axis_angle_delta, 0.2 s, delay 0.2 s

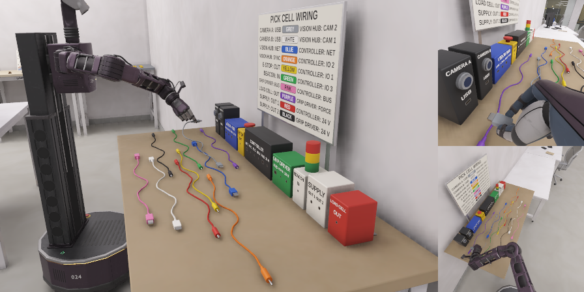R 605 -243 64, 57 16 -81, 26 -96 0, 5, tips 14 27 105, 13 52 105, 6 38 53, -9 36 47, -18 35 43. Base. Camera 664 -1749 417, 3 95 -30, 100 -4 -2

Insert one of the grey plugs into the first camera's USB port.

position: 2.5 -0.5 -0.9; rotation: -0.25 0.71 -0.65 1.6; gripper: 0.0; thumb: 0.1 1.0 -0.3; index: 0.1 -0.9 -0.3; ring: 0.0 0.0 0.0; little: 0.1 -0.1 0.0
base: 0.0 0.0 0.0
